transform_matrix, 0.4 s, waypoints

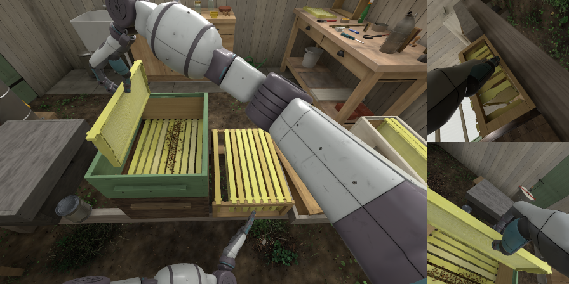R 735 327 1098, 7 -1 -100, -2 100 -1, 19, tips 21 38 153, 30 77 154, 6 77 154. L 466 -69 551, 94 33 -3, -33 94 7, 35, tips 72 -128 92, 37 -177 120, 6 -190 126. Base. Head 0 49. Camera 203 1 1419, 66 0 -75, 0 -100 0
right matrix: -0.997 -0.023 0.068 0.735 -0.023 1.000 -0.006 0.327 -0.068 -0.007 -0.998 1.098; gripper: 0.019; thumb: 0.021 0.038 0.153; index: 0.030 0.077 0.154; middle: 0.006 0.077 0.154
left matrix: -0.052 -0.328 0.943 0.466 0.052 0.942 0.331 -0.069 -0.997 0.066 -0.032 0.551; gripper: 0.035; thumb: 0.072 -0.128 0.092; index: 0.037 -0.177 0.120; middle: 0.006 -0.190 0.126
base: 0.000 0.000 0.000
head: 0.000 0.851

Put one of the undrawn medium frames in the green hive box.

right matrix: -0.997 -0.021 0.073 0.736 -0.020 1.000 0.004 0.356 -0.073 0.003 -0.997 1.099; gripper: 0.004; thumb: 0.026 0.075 0.137; index: 0.029 0.052 0.144; middle: 0.007 0.063 0.148
left matrix: -0.052 -0.328 0.943 0.466 0.052 0.942 0.330 -0.070 -0.997 0.067 -0.032 0.551; middle: 0.006 -0.189 0.126
